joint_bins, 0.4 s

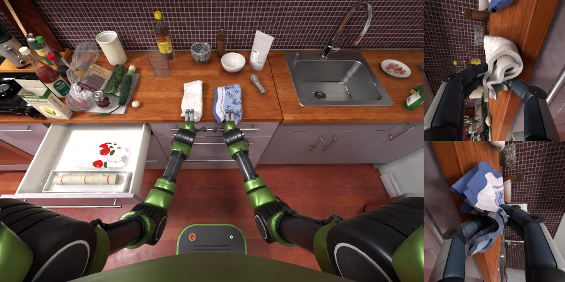R joints -18 7 81 -15 -51 23, 697 -89 915, 98 0 -17, 17 0 98, 17, tips 0 -18 146, 12 15 147, -12 18 147. L joints -15 6 83 -13 -51 20, 696 109 916, 99 0 -17, -17 -1 -99, 19, tips 0 18 145, 12 -18 147, -12 -18 147. Torso joints 693. Base. Head 0 60. Camera 100 0 1682, 50 0 -87, 0 -100 0

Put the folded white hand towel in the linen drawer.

128 128 126 128 130 129 0 128 133 128 128 123 128 128 123 128 128 127 127 128 130 129 0 128 123 128 128 132 128 128 133 128 128 128 128 128 128 128
